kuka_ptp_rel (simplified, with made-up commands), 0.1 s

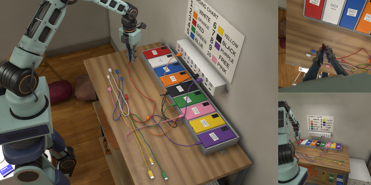R joints -39 46 -11 85 11 48 -12, 529 300 122, 4 2 -100, 58 -81 0, 11. Torso joints 436. Base. Camera 240 -873 1087, 19 68 -71, 96 -28 -1

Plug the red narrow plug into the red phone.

PTP_REL {A1 -2.01, A2 3.12, A3 -1.41, A4 -5.56, A5 1.01, A6 2.64, A7 7.70}
GRIP(0.0)
